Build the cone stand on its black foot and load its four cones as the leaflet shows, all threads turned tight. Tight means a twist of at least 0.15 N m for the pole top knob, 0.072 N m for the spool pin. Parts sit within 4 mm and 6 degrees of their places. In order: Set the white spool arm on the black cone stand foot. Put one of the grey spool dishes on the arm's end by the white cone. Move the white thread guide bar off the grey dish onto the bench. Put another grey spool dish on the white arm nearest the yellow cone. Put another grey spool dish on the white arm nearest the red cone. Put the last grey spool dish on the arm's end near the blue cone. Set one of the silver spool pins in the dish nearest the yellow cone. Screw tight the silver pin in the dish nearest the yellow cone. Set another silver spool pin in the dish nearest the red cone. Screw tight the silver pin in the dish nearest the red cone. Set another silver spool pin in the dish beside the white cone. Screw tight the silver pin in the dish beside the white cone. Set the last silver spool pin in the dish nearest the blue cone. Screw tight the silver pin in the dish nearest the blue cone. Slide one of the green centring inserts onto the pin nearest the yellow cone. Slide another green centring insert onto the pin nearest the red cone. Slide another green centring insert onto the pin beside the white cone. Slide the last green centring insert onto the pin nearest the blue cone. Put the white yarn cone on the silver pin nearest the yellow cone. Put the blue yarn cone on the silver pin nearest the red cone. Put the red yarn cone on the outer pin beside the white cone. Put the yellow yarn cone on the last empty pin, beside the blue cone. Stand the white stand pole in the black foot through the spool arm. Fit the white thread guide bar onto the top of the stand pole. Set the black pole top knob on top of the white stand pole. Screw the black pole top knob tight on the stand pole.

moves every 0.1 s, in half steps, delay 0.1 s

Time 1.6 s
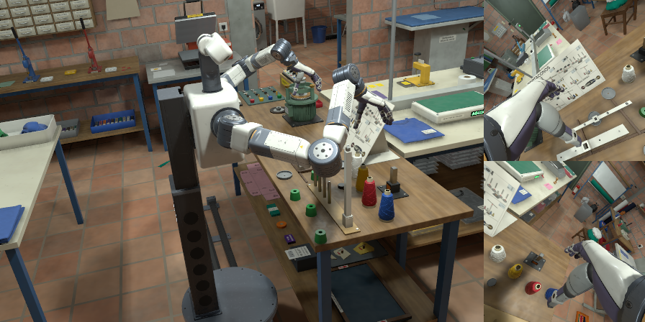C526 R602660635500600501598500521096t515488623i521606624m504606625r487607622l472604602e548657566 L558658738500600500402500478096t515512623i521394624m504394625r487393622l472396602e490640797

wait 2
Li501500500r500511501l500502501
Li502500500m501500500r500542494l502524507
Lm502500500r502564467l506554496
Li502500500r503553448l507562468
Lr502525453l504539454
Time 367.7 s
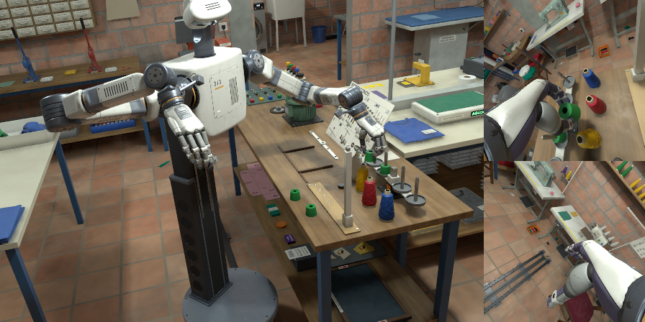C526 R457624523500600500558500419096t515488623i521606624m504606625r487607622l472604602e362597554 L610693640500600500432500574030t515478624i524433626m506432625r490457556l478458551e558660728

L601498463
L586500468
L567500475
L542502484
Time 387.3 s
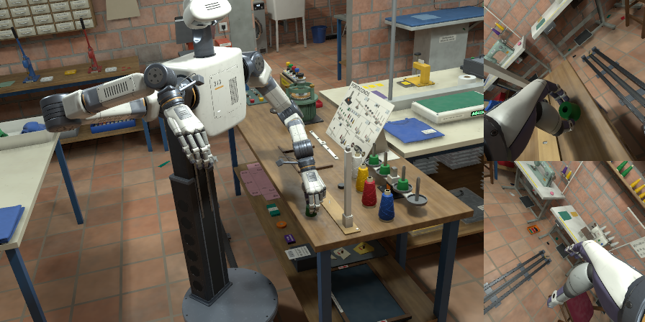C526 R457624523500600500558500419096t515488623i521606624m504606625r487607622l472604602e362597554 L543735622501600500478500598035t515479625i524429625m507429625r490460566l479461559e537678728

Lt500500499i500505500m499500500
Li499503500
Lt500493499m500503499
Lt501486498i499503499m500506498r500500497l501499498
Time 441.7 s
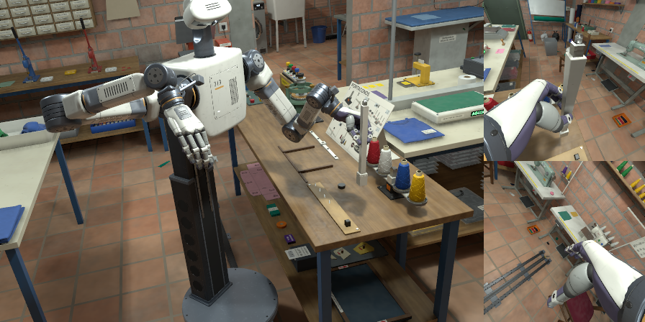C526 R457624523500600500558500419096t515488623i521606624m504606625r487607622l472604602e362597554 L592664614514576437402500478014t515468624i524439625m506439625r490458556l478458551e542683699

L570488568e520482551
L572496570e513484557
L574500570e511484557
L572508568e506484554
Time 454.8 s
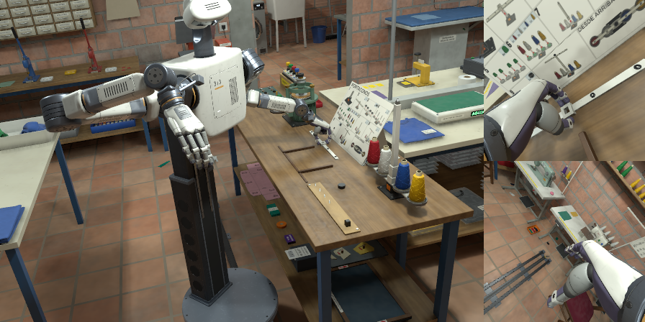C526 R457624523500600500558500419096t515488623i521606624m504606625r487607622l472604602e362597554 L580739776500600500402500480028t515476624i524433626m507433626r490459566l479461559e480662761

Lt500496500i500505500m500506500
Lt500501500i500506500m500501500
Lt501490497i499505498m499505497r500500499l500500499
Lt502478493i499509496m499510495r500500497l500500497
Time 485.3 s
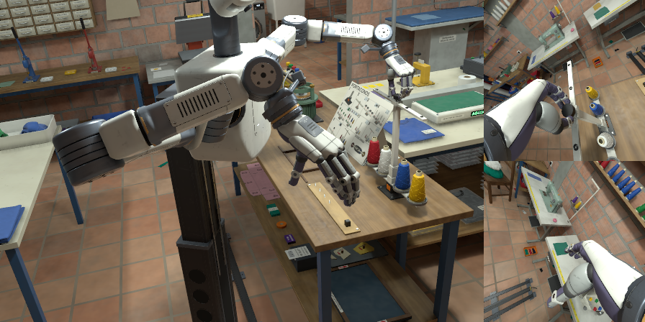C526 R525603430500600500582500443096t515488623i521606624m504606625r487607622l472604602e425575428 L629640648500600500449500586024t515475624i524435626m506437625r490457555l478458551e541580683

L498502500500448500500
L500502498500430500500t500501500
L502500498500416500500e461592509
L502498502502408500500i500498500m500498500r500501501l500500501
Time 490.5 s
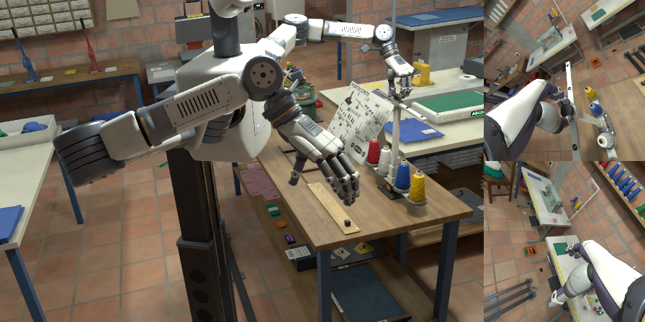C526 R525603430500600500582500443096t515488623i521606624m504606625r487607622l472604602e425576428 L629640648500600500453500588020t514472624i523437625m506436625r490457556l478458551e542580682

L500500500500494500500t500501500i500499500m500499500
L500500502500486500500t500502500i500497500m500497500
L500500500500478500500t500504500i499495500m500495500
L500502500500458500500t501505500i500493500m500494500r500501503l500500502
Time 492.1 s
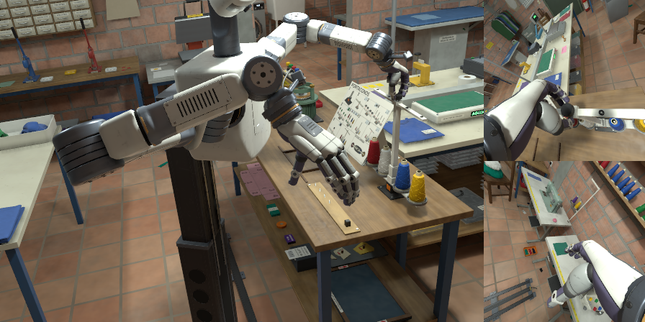C526 R525603431500600500582500443096t515488623i521606624m504606625r487607622l472604602e425575428 L629640648500600500435500424033t515477624i524429626m506429625r490460566l478460559e547572678

L502498498500468500500
L498500502500492500500
hold
hold
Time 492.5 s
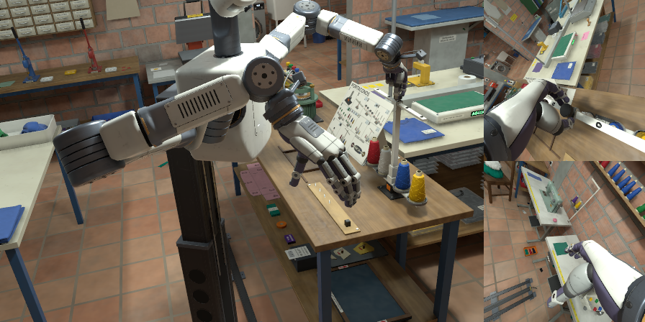C526 R525603430500600500582500443096t515488623i521606624m504606625r487607622l472604602e425575428 L629640648500600500447500415033t515477624i524429626m506429625r490460566l479461559e551568674

hold
L502498498500504500500t500495500i500506500m501505500
L502498498500508500500
L500498500500510500500i500506500m500505500
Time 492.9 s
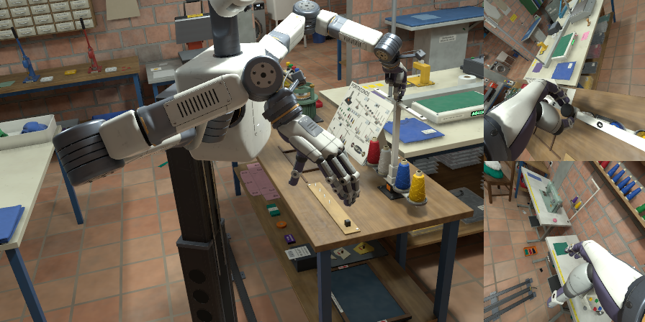C526 R525603430500600500582500443096t515488623i521606624m504606625r487607622l472604602e425575428 L629640648500600500446500416028t515475624i524432626m506431625r490460566l479461559e551568675

L498498502500510500500t500496500i500506500m500506500
L498496502500508500500t500501500i500507500m500506500
L498496500500510500500t500499499i500502499m500501499
L500498498500516500500t500491498i499503498m500502498r500500499l500500499
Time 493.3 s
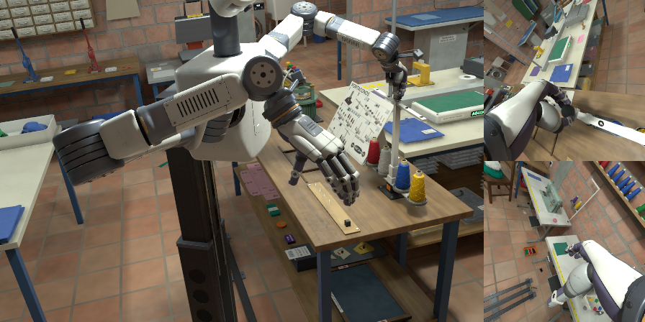C526 R525603431500600500582500443096t515488623i521606624m504606625r487607622l472604602e425575428 L629639648500600500440500420023t516475625i524438626m507437626r490460566l479461559e549570676

L500498498500528500500t501483496i499505498m499503498r500500497l500500497
L500498500500558500500t501481495i499508498m499507498
L498498502500586500500i499509497m500507497r500500497
L498498502500602500500i498511497m500509497r500500497l501499497
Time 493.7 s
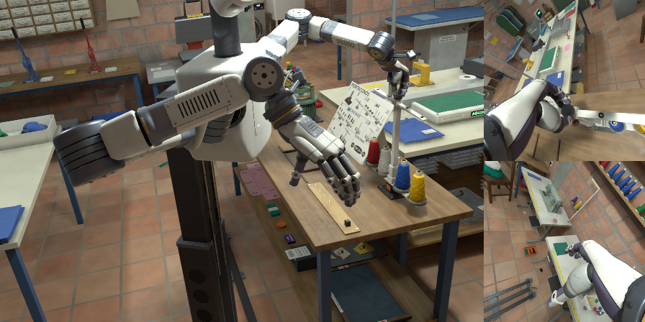C526 R525603430500600500582500443096t515488623i521606624m504606625r487607622l472604602e425575428 L629639648499600500416500446019t516471624i524437626m506436625r490460563l479461557e540581683

L498498500500604500500e436636526
L500498500500604498500t500483495r500500497
L500500500500604498500r500500497l500500498
L500498498500602498500e490512502
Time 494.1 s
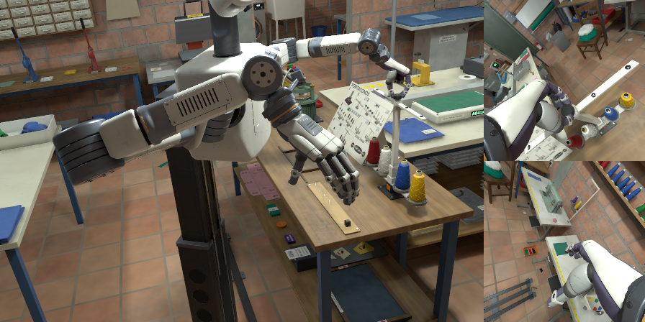C526 R525603431500600500582500443096t515488623i521606624m504606625r487607622l472604602e425575428 L629639648500600499401500512019t516471624i524437626m506436625r491460560l479460554e531602686

L500498498500600500500
L500500500502598500500t500483495r499499498l500499498
L500500500500594500500
L498498502500592500500
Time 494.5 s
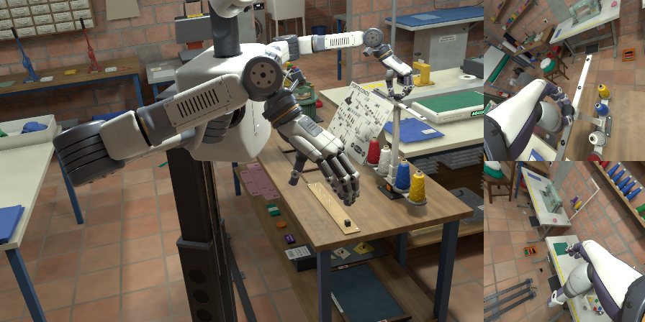C526 R525603431500600500582500443096t515488623i521606624m504606625r487607622l472604602e425575428 L629640648499600500429499570019t516471624i524437626m506436625r490459557l479459552e535592686

L500498500500566498500
L502498498500536498500r500498499l500499499
L499498496
hold
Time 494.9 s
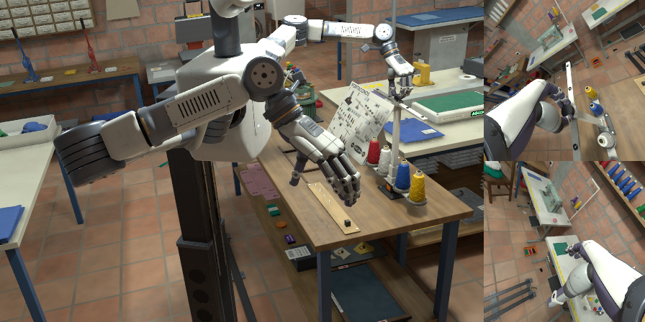C526 R525603430500600500582500443096t515488623i521606624m504606625r487607622l472604602e425575428 L629640648500600500453500588019t516471624i524437626m506436625r490458556l478459551e541580683

hold
hold
hold
L500496498
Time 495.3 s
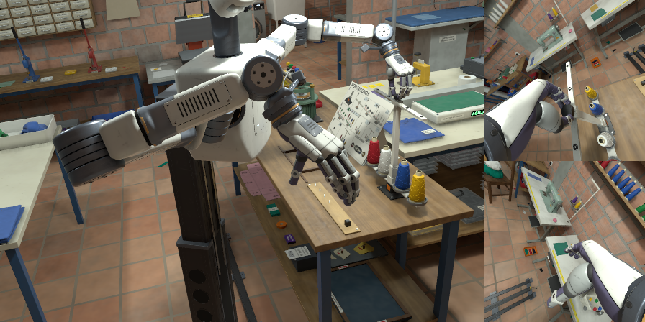C526 R525603431500600500582500443096t515488623i521606624m504606625r487607622l472604602e425575428 L629639648500600500453500588019t515471624i524437626m506436625r490458556l478458550e541580682

hold
hold
Lt500484495m500508497
L500496498500496500500t500492498i499505499m500504499
L500496498500492500500t500501500i500499500m500499500
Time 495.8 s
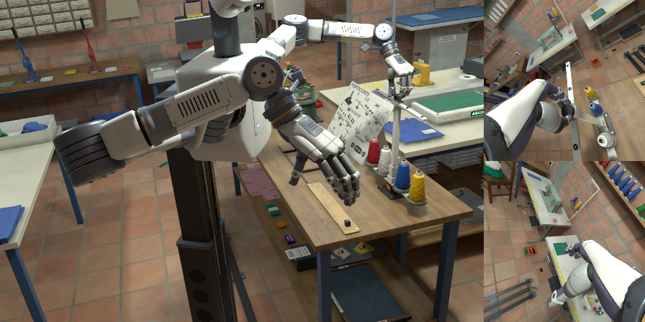C526 R525603431500600500582500443096t515488623i521606624m504606625r487607622l472604602e425575428 L629639648500600500453500588019t515471624i524437626m506436626r490458556l478458550e541580683

L498496498500484500500t500502500i500498500m500498500
L496498501500474500500t500504500i500496500m500496500
L496502501500452500500t500506500i500491500m500494500r500501502l500501502
L500502500500432500500t500504500i500493500r500501504l500501503e458602516
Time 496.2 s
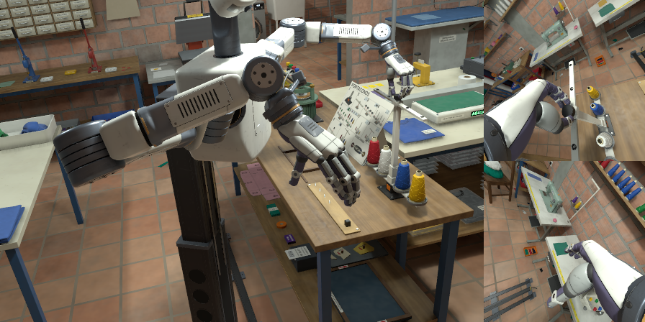C526 R525603430500600500582500443096t515488623i521606624m504606625r487607622l472604602e425575428 L629639648500600500442500581026t515475624i524434626m506433626r490458556l478458551e537588685

L502502500500418500500t500502500i500496499m500497499r500503505l501502506
L502500502500410500500r500501506l501501504
L500500500500406500500r500500504
L500498498500402500500r500499503l500500502e494492503
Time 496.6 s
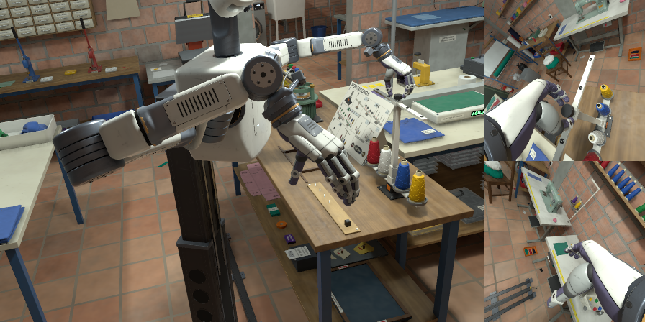C526 R525603431500600500582500443096t515488623i521606624m504606625r487607622l472604602e425575428 L629639648500600500408500539034t515478624i524429625m506429625r490460562l479460556e531602686

L500500500500398500500r500500502
L502500500500396500500r500500502l500500502
L502500500500394500500l500500502
L502500502500392502500r500500501
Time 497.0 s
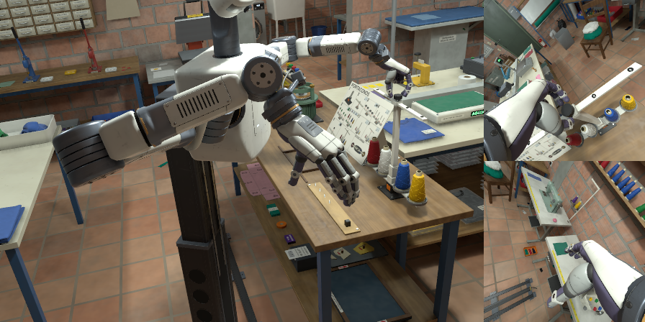C526 R525603430500600500582500443096t515488623i521606624m504606625r487607622l472604602e425575428 L629639648500600499404500472034t515478624i524429625m506429625r490460565l478460558e536590685

L502500500500388502500i500501500
L502498500502400500500l501501501
L501498496502438498500
hold
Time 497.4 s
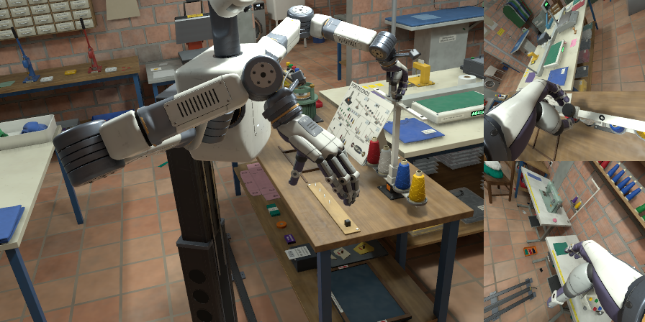C526 R525603430500600500582500443096t515488623i521606624m504606625r487607622l472604602e425575428 L629639648500600500443500418033t515478624i524429625m506429625r490460566l479461560e550568675

hold
hold
hold
hold
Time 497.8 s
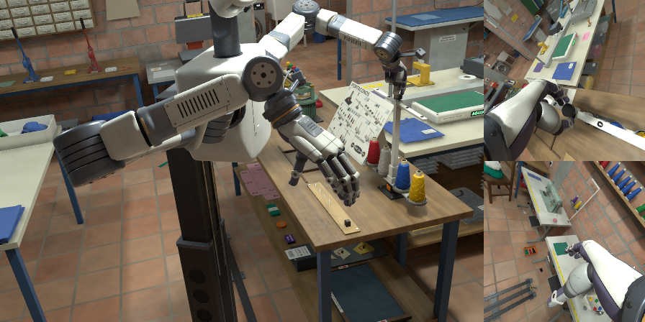C526 R525603431500600500582500443096t515488623i521606624m504606625r487607622l472604602e425575428 L629639648501600500447500415033t515478624i524430625m506429625r490460566l479461560e551568675

L502502498
hold
L500504502
hold
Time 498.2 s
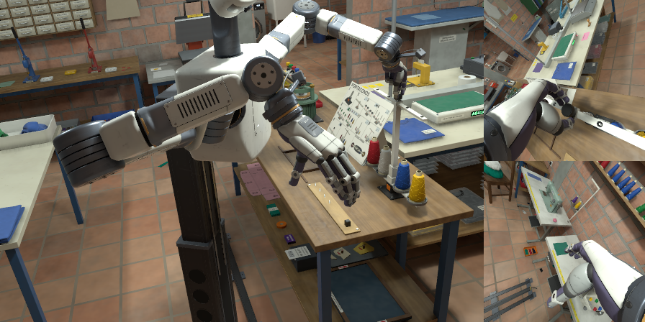C526 R525603430500600500582500443096t515488623i521606624m504606625r487607622l472604602e425575428 L629639648500600500447500415033t515478624i524430625m506429625r490460566l479461560e551568675

hold
hold
L500500500500504502500t500496500i500503500m500503500
L500502500500506502500t500495500i500504500m500504500
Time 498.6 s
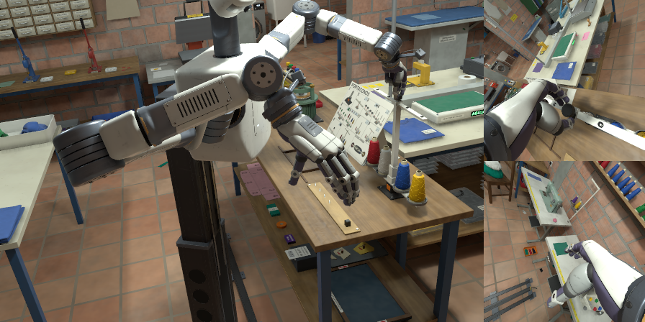C526 R525603431500600500582500443096t515488623i521606624m504606625r487607622l472604602e425575428 L629639648500600500447500415033t515478624i524430625m506429625r490460566l479461560e551568675

L500504500500508500500t500495500i500504500m500504500
L500504502500510498500t500495500i500504500m500504500
L500504502500510500500t500496500i500504500m500504500
L500504502500510500500t500501500i500505500m500504500
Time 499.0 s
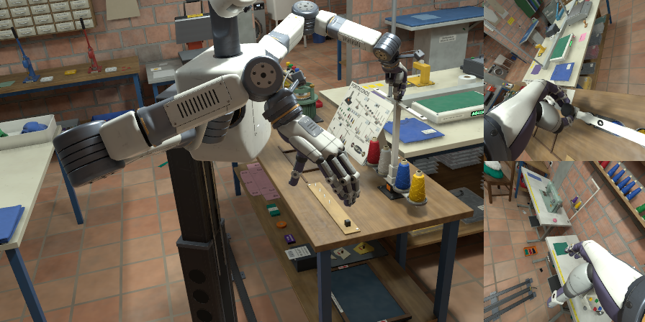C526 R525603430500600500582500443096t515488623i521606624m504606625r487607622l472604602e425575428 L629640648500600500442500419023t515472625i524434625m506434625r490460566l479461560e549570676

L500504500500516500500t500499500i500501500m501500500
L500504500500528500500t500492498i499502499m500502499r500500499l500500499
L500502502500558500500t500484495i499504498m500504498r500500497l500500497
L498502502498586500500t501481494i499508497m499507497l501500497
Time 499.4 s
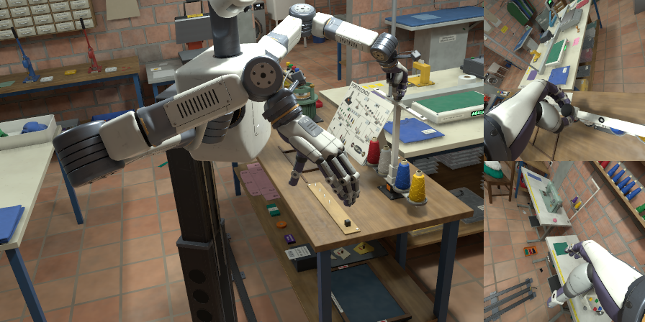C526 R525603430500600500582500443096t515488623i521606624m504606625r487607622l472604602e425575428 L629640648500600500431500428022t516472625i524435625m506435625r490460565l479461559e544575680

L498502502498602500500r500500497e421646547
L500502502500604500500i499509498r500500497l501499497
L500502502500604498500e453596511
L502502500500604498500r500500497
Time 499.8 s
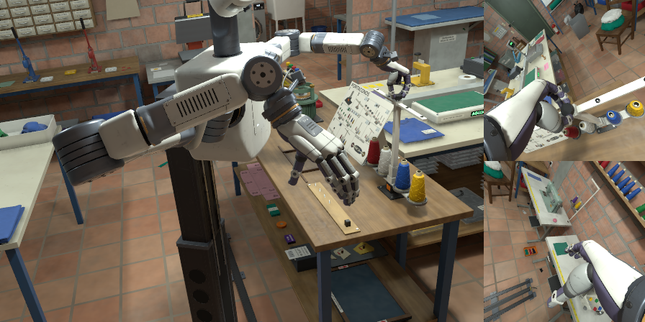C526 R525603431500600500582500443096t515488623i521606624m504606625r487607622l472604602e425575429 L629640649499600499401499486020t516470624i524435625m506435624r490460561l479461556e532599686

L500502500502602500500r500500497l500500498
L502502500502602500500
L500502500500598500500t500484496r500499497l500500498
L500502502500592500500
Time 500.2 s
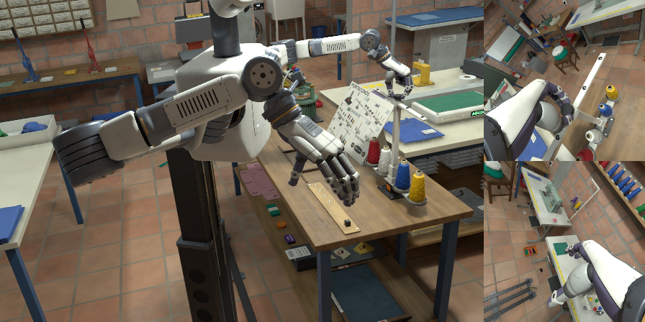C526 R525603430500600500582500443096t515488623i521606624m504606625r487607622l472604602e425575428 L629640648500600500410500545020t516470624i524435625m505435624r490460559l479460553e531600686

L498502502500588500500
L500500502500568500500t501484495r499499499l500499499
L502500498500538500500
hold
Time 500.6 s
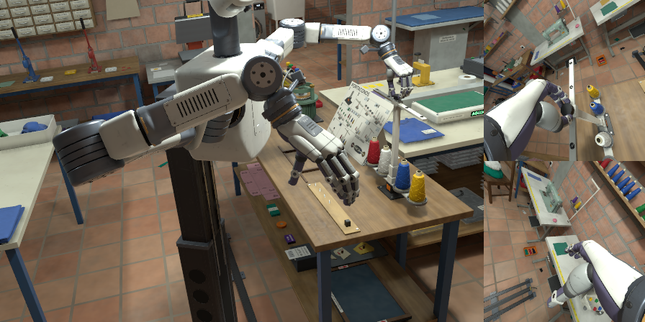C526 R525603430500600500582500443096t515488623i521606624m504606625r487607622l472604602e425575428 L629640649500600500451500587020t515470624i524435625m505435625r490459557l479460552e541580682

Lr500498499l500499499
hold
hold
hold
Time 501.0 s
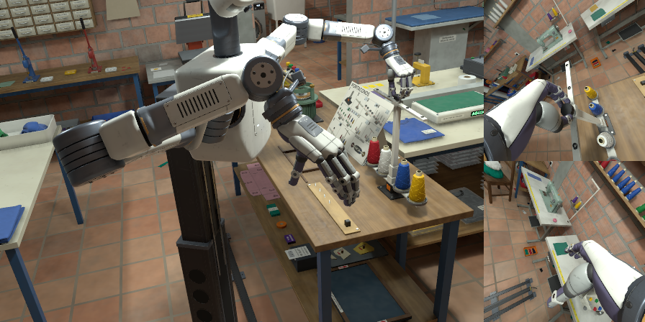C526 R525603431500600500582500443096t515488623i521606624m504606625r487607622l472604602e425575428 L629640649500600500453500588020t515470624i524435625m505435625r490457556l478458551e542579682

L502502498500496500500t501489497i499506498m500505498
L500502500500492500500t500497499i500502499m500501499
L498502502500484500500t500501500i500499500m500499500
L498502502500474500500t500503500i500496500m500497500
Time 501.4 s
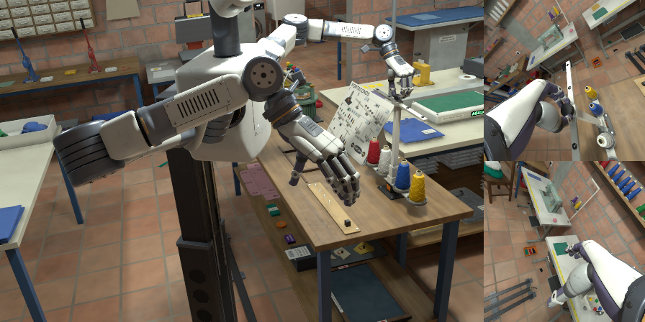C526 R525603430500600500582500443096t515488623i521606624m504606625r487607622l472604602e425575428 L629640648500600500450500587021t514471624i524435625m505435625r490457556l478458551e540581683

L500502500500454500500t501506500i500494500m500495500r500500501l500500501
L500502498500436500500t501506500i500494500m500494500r500501502l500501501e459606518
L502500498500424500500i500497500m501497500r500502506l501502505
L500498502502414500500t500501500m501499501r500501504l500501503
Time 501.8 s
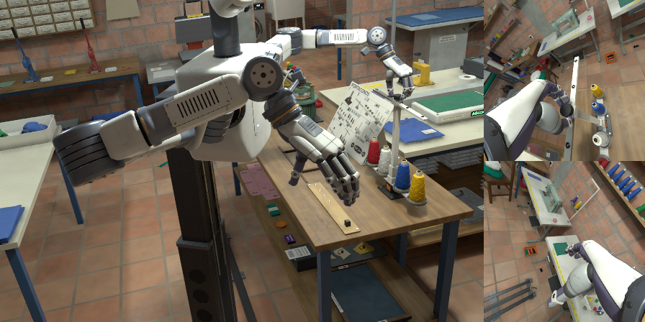C526 R525603431500600500582500443096t515488623i521606624m504606625r487607622l472604602e425576428 L629641648500600499425500566033t515477624i524429625m506429625r490457557l478459552e533598686

L502496500502406500500r500502506l501501506
L500500500500402500500r500501505
L502500500500400500500l501501504
L500502500500396500500l500500502
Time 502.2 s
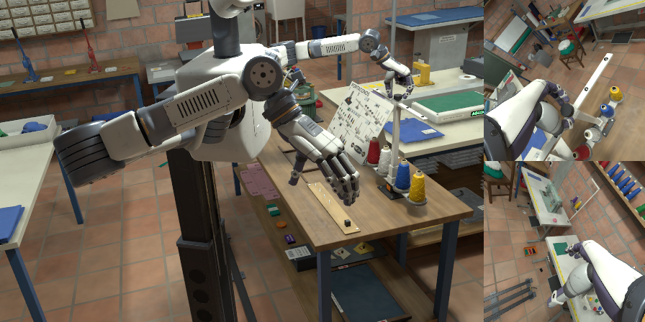C526 R525603430500600500582500443096t515488623i521606624m504606625r487607622l472604602e425576428 L629640648499600500402500518033t515477624i524428625m506429626r490460563l479461557e531602686

L502498502502394500500r500500501l500500501
L502500502500394500500
L502498500500388500500e589350445
L502500498500396500500
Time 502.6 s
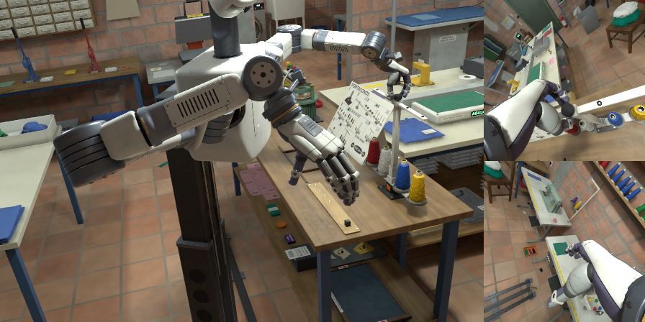C526 R525603431500600500582500443096t515488623i521606624m504606625r487607622l472604602e425576428 L629640649500600500418500443033t515477624i524428625m506429626r490460566l479461559e543577681

L501500496500432500500
L502500500500470500500
hold
hold
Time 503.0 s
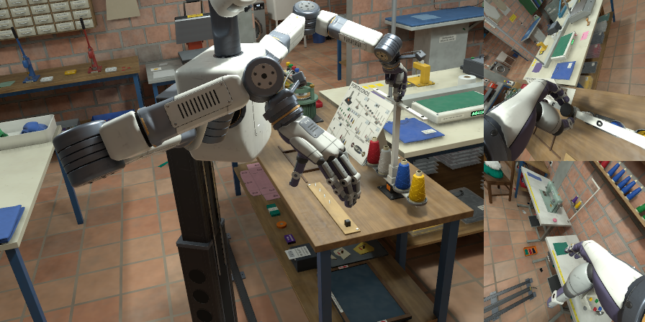C526 R525603430500600500582500443096t515488623i521606624m504606625r487607622l472604602e425575428 L629640648500600500447500415033t515477624i524428625m506429626r490460566l479461559e551569675

hold
hold
L502500498500504500500t500495500i499504500m500506500
L500500498500506500500
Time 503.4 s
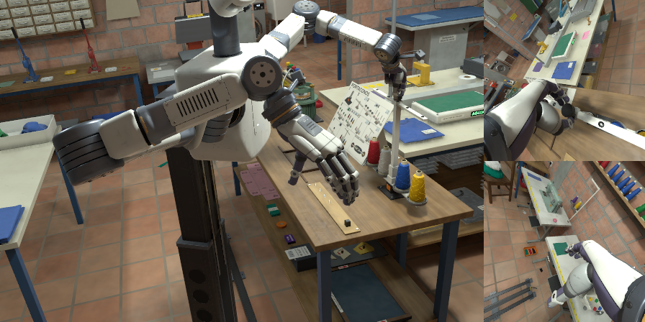C526 R525603431500600500582500443096t515488623i521606624m504606625r487607622l472604602e425575428 L629640649500600500447500415033t515477624i524428625m506429626r490460566l479461559e551569675

L498500500500508500500i500504500m500506500
L498500502500510500500t500496500i500504500m500506499
L498500502500510500500t500501500i500504500m500501499
L500502502500510500500i500504500
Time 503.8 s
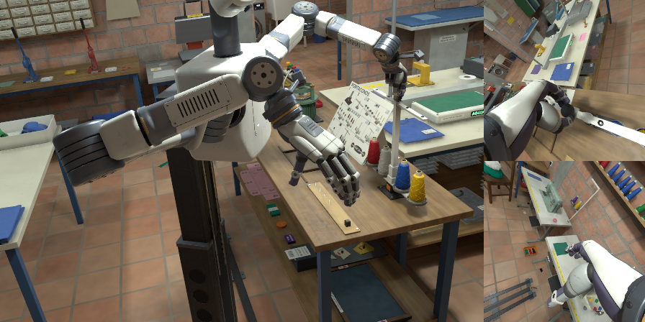C526 R525603430500600500582500443096t515488623i521606624m504606625r487607622l472604602e425575428 L629640649500600500442500419024t515473625i524434625m507435626r490460566l479461559e549570676

L500502500500516500500i500502500
L500500500500528500500t500492498m500504499
L500500500500558500500t500487497i499502499m500506499r500500497l500500497
L498500502500586500500t500489498l501500497
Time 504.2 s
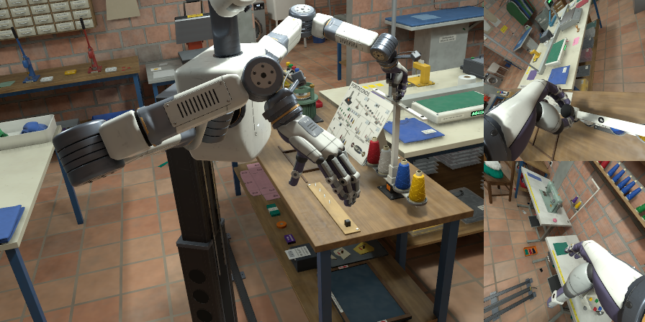C526 R525603430500600500582500443096t515488623i521606624m504606625r487607622l472604602e425575428 L629640648500600500431500428023t516473624i524435625m507435625r490460566l479461559e544576680

L498500502500602500500t500489498i499504499r500500497
L498500500498604498500t500488497i499506498m499507497r500500497l501499498e437638524
L500500500500604498500t499487496i499507498m499508497l501500498
L502502502500604498500t499485496i499508498m499509497r500500497l500500498
